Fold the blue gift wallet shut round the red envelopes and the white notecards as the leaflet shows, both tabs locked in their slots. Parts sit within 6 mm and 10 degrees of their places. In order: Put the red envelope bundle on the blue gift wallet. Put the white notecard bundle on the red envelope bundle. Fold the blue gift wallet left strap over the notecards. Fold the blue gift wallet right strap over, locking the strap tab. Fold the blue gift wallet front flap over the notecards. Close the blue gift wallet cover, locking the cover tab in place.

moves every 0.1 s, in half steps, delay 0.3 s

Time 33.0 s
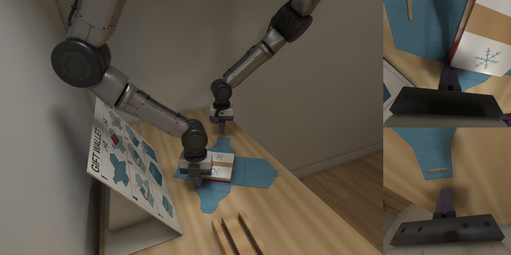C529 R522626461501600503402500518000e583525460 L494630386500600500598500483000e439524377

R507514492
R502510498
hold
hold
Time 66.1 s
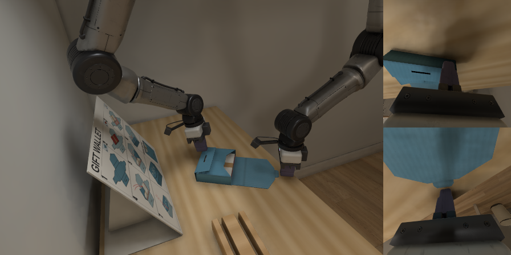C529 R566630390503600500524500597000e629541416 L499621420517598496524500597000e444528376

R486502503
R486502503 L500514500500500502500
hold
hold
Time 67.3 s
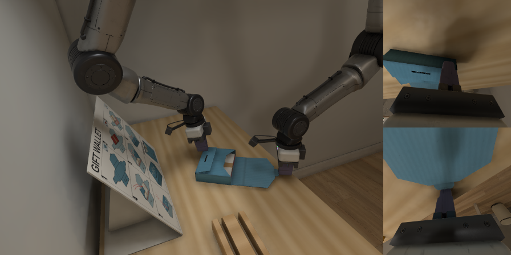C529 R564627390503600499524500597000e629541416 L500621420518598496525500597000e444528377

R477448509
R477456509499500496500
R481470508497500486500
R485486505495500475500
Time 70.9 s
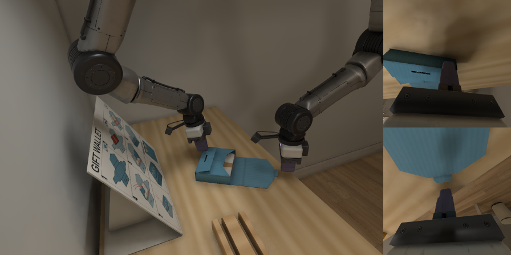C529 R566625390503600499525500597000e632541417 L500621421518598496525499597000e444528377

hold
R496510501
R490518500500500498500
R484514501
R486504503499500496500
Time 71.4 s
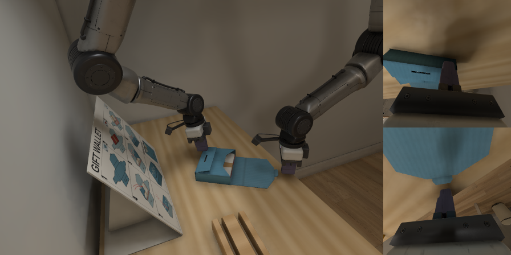C529 R566627390503600499525500597000e631541416 L500621421518598496525499597000e444528377

R493498504498500492500
R496496501498500488500
R498494500497500484500
R496490501494500481500
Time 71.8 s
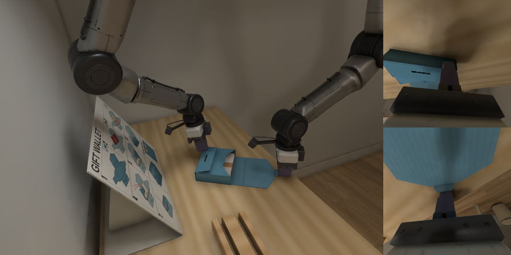C529 R564629390504600499525500597000e627542416 L500621421518598496525499597000e444528377

R494490501494500479500
R493492504496500480500
R489494504497500486500
R485498505498500492500
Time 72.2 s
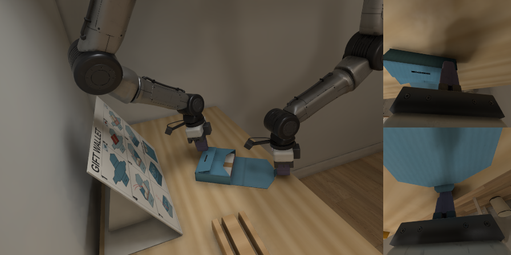C529 R563628390515599496525500597000e623543416 L500621421518598496525499597000e444528377

R484502503
R486504503
R490506502
R496506501
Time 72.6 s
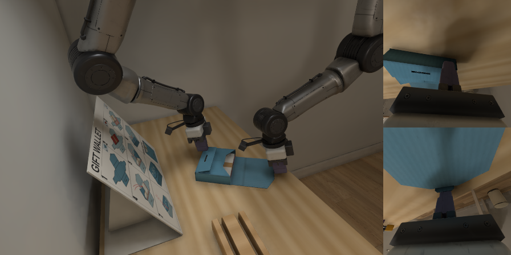C529 R560627391525597494525500597000e618543416 L500621421518598496525499597000e444528377

R502504500501500504500
R508502498502500512500
R518502496504500520500
R523504493507500525500e549492508
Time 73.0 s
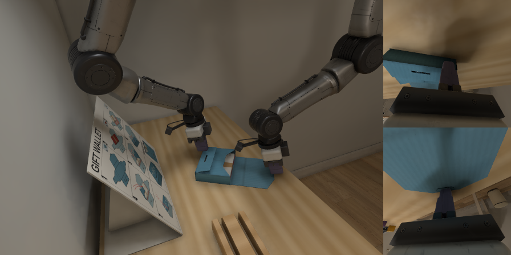C529 R558628391525597494525500597000e615544415 L500621421518598496525499597000e444528377

R523506493507500523500
R514506497504500518500
R507502496502500510500
hold
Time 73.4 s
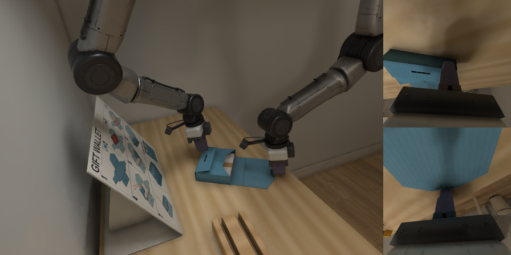C529 R561628391513599497525500597000e622543416 L500621421518598496525499597000e444528377

hold
hold
hold
hold
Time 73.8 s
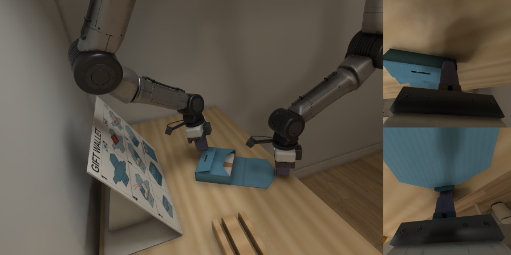C529 R562629390505600499525500597000e626542416 L500621421518598496525499597000e444528377

hold
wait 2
R500504500 L497514496
R496506501500500502500 L496514499498502502500
R492506502501500504500
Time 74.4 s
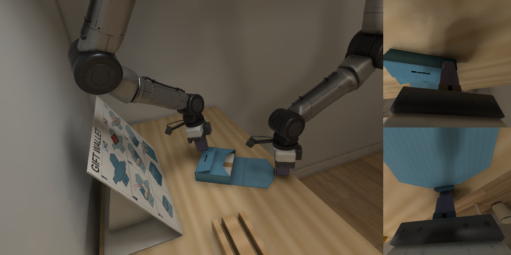C529 R562629390505600499525500597000e626542416 L500621421518598496525499597000e444528377

R490502502
R488502502
R488502502500502502500
hold
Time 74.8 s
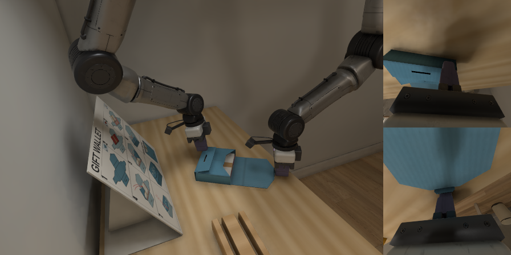C529 R562630390503600499525500597000e626542416 L500621421517598495526500597000e444528377

R494502501500500502500
R495496503
R495488503
R493474504501500504500
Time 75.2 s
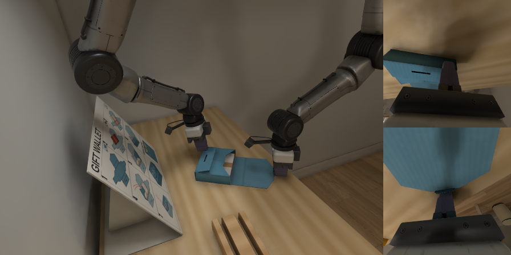C529 R561630391503600499526500597000e625542416 L500621421517598495526500597000e444528377

R491462504501500506500
R483452506502500512500
R473446508505500513500
R459446510505500515500
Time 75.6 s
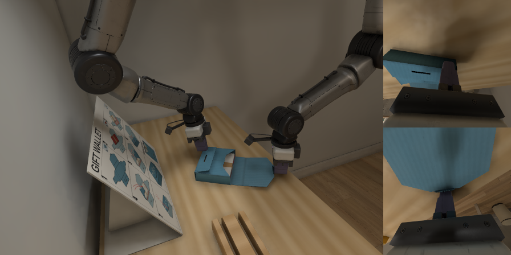C529 R560626391502600499526500597000e626542417 L500621421517598495526500597000e444528377

R448452515503500516500
R440466517503500514500e478504513
R436480517505500513500e466506511
R432494518505500515500
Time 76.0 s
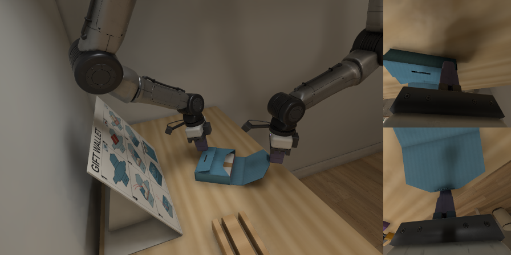C529 R555616392493600502526500597000e630541418 L500621421517598495526500597000e444528377

R436506517504500518500
R449524513503500516500
R467540509503500514500
R488552502502500510500
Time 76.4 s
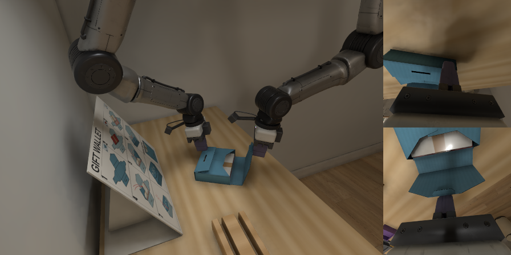C529 R542612396483598505526500597000e624542420 L500621421517598495526500597000e444528377

R508558498
R515552495499500494500
R514542497497500486500
R512528498495500477500e466502503
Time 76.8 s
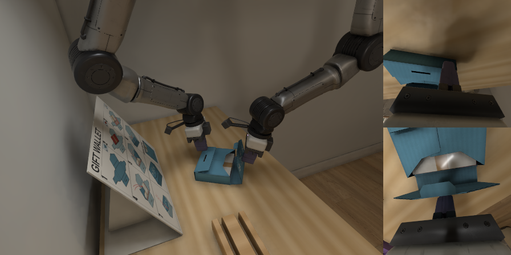C529 R536621397475597506526500597000e619543418 L500621421517598496526500597000e444528377

R514522497492500469500e458502507
R505510497492500473500
R504506497494500479500
R498502500
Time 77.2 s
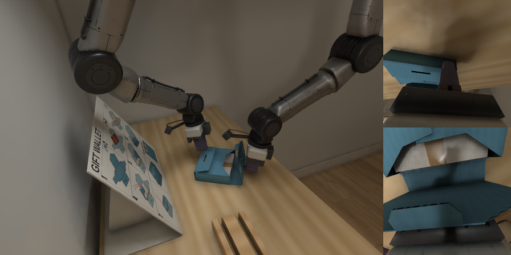C529 R539629397486599504526500597000e614543417 L500621421517598496526500597000e444528377

R490502502
R490500502
hold
R496498501500500502500
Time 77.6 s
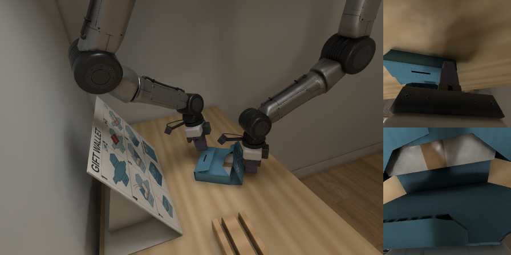C529 R538630397498600501526500597000e608544417 L499621421517598496526500597000e444528377

R496494501501500504500
R494488501501500506500
R492482502502500508500
R486476503
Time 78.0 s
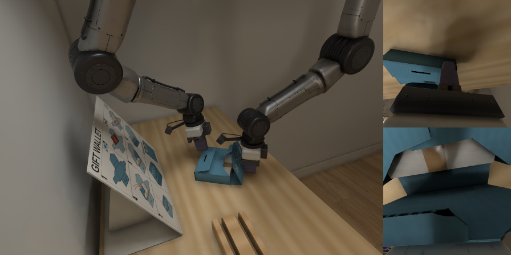C529 R538630397498600501526500597000e607544417 L500621421517598496526500597000e444528377

R483472506501500504500
R473472508
R467478509
R467484507500500502500
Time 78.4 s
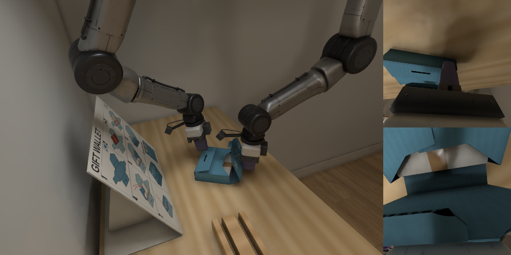C529 R536626397495600501526500597000e609544418 L500621421517598496526500597000e444528377

R478492504
R498498500501500506500
R515500495504500509500
R525502493504500511500
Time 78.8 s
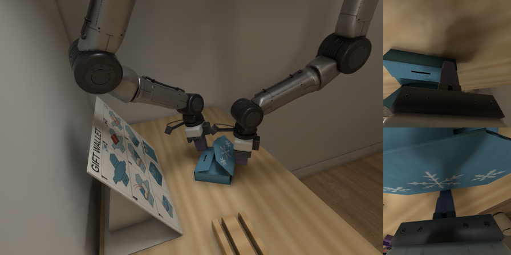C529 R530622399493600502526500597000e606544419 L500621421517598496526500597000e444528377

R525502493502500512500
R510496498503500514500
R498488500503500514500
R488484502503500516500e512498508
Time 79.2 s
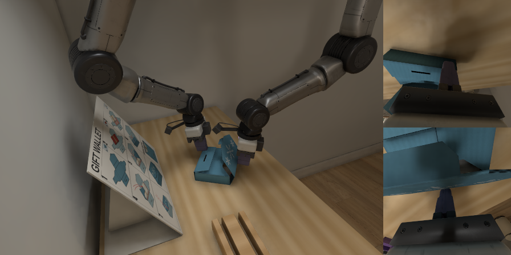C529 R533622398487599504526500597000e610544418 L500621421517598496526500597000e444528377

R490486502505500513500e510498508
R495492503
R498496498501500504500
hold
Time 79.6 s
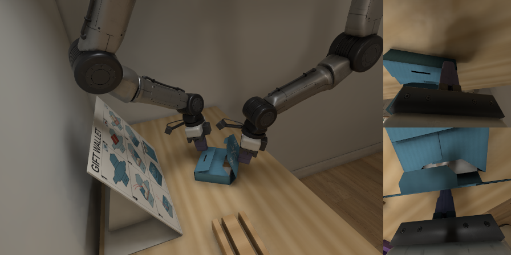C529 R532620398477597506526500597000e614543419 L500621421517598496526500597000e444528377

R502500500
hold
R500502500
R496504501500500502500
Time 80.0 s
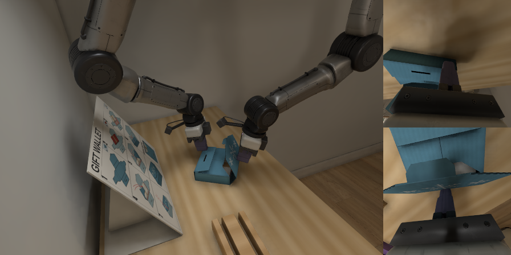C529 R532619398475596507526500597000e615543419 L500621421517598496526500597000e444528377

R490508502502502508500 L501512496
R486512503505502513500 L501510496
R482514504505500513500 L502508498500502500500
R480510504500500502500
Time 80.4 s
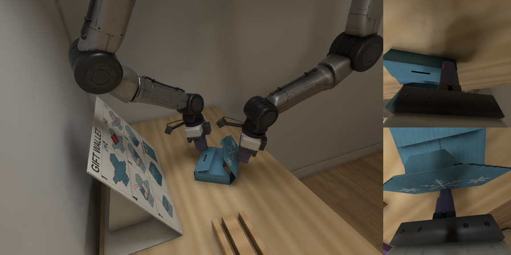C529 R531619399474596507526500597000e615543419 L500621421517598496526500597000e444528377

R480504504496500493500 L500506498
R484500503496500489500
R490502502496500489500
hold
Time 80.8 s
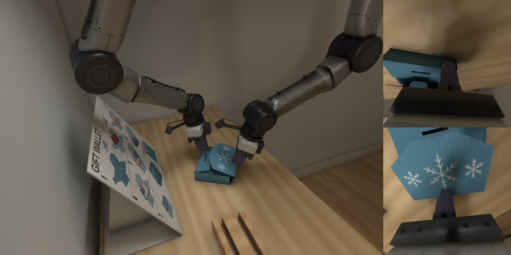C529 R527621400469595509527500596000e613543418 L500621421517598495527500596000e444528377

R498504500499500496500
hold
hold
R502504498
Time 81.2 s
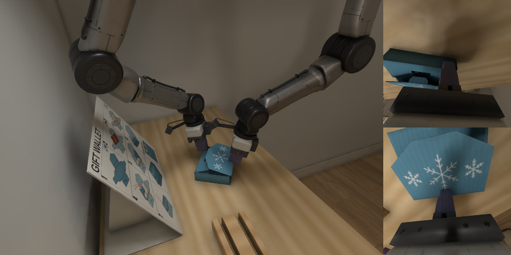C529 R525621400474596507527500596000e609543419 L500621421517598496527500596000e444528377

hold
R500504500499500496500 L498506498
R500506500498502492500
R500506500496502489500 L496506499
R502506500495500485500
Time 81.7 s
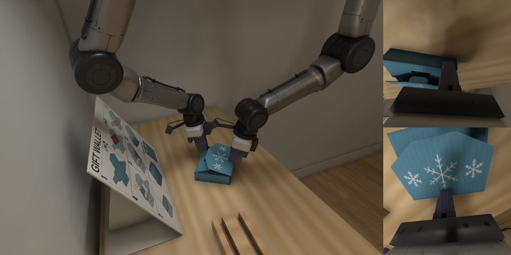C529 R525621400475597507527500596000e608543419 L500621421517598495527500596000e444528377

R502506500494500481500
R502506500496500478500
R502508500496500480500
R502508500494500483500
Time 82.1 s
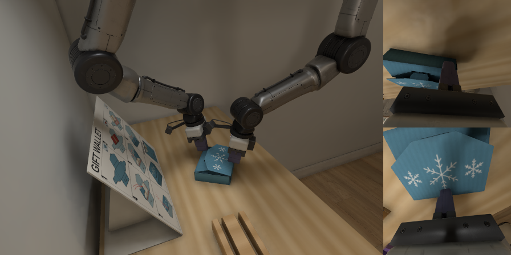C529 R525621400483598505527500596000e606543419 L500621421517598496527500596000e444528377

R502508500495500485500
R502508500495500487500
R504508499498500490500
hold
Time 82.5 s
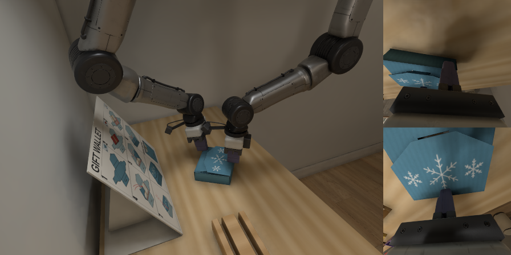C529 R524621400495600501527500596000e600543419 L500621421517598496527500596000e444528377

R504510499499500496500
R504508499
R504504499499500496500
R506500499
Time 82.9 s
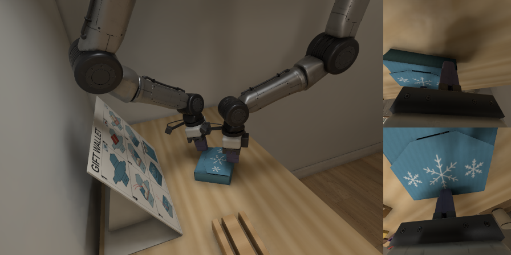C529 R524621400500600500527500596000e598543419 L500621421517598496527500596000e444528377

R506496499
R504494499
R500494500
hold
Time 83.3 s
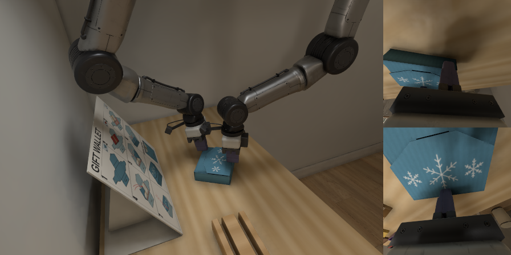C529 R524620400501600500527500596000e597543419 L500621421517598496527500596000e444528377

hold
R502494498 L500494498
R502484498500500500540 L500478498500500500540
R505466497500500500540e515500513 L497450505500500500540
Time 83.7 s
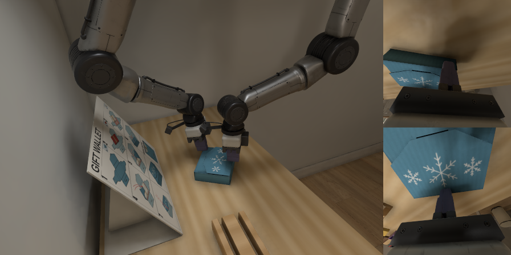C529 R525619400502600500527500596000e598543419 L500621421517598496527500596000e444528377

R510448498500500500540 L494424511500500500540
R518432498500498500540 L493408518500500500540
R522424496500500500540 L495404515500500500540
R525422493500500500540 L497420513500500500540
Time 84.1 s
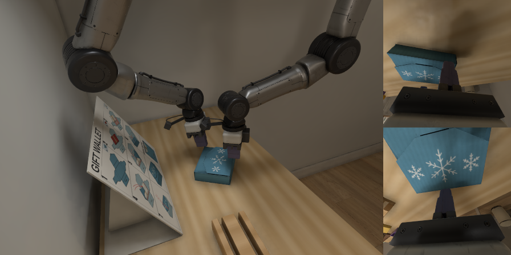C529 R525615400501600500527500596000e599543420 L500614421517598496527500596000e442526377

R523426493500500498540 L498442509498500500540
R519442494500500498540 L499470504498500500540
R511462496500500500540 L499490504500500500540
R505482497500500500540 L500500500500500500540
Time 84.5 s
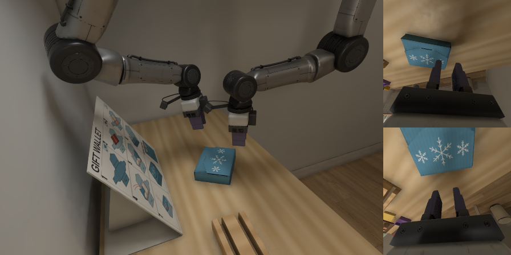C529 R530599399501600500527500596032e606543422 L499597424517598496527499596030e434520377

R502494500500500500540 L500500500500500500540
L500500500500500500533
hold
hold
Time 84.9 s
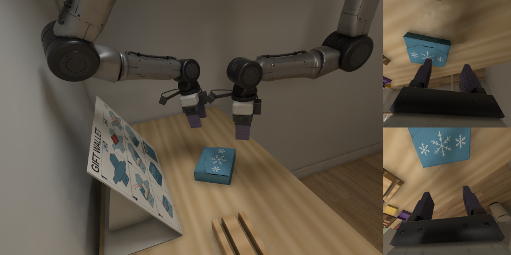C529 R532592398501600499527500596068e609543422 L498594425517598495527500596066e433519377

hold
hold
R498500498
hold
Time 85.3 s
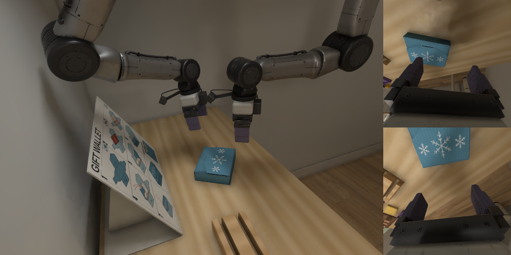C529 R532592398501600499527500596094e609543422 L498594425517598495527500596094e433519377

hold
hold
hold
hold
hold
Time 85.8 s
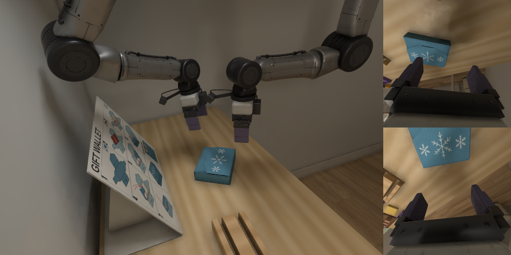C529 R532592398501600499527500596094e609543422 L498594425517598495527500596094e433519377

hold
hold
hold
hold
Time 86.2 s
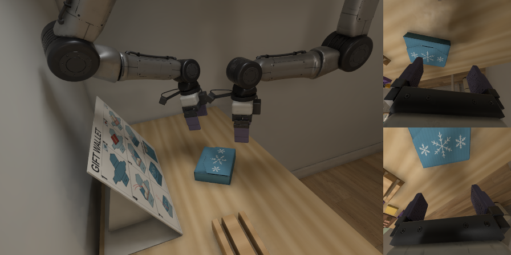C529 R532592398501600499527500596094e609543422 L498594425517598495527500596094e433519377

hold
hold
hold
hold
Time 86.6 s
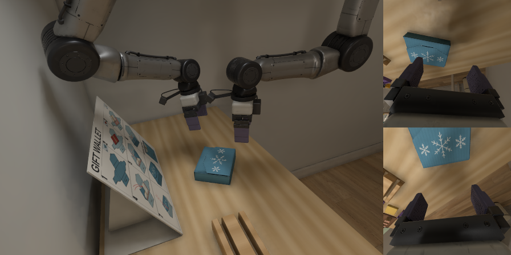C529 R532592398501600499527500596094e609543422 L498594425517598495527500596094e433519377

done
